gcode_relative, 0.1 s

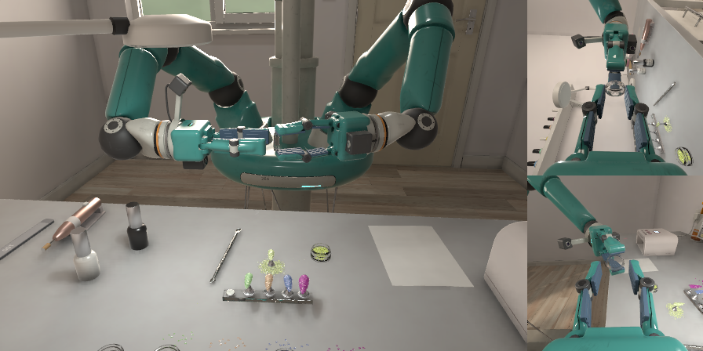R 607 -27 142, 0 100 0, 100 0 0, 41. L 607 17 141, 34 -94 -1, 0 1 -100, 29. Camera 1162 48 331, -91 -11 -41, -11 99 -2

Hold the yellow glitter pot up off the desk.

T1 G91 G1 X0.9 Y4.9 Z-0.2
T2 G91 G1 X0.0 Y0.0 Z0.0 A0.0 B0.0 C0.0 S20.2
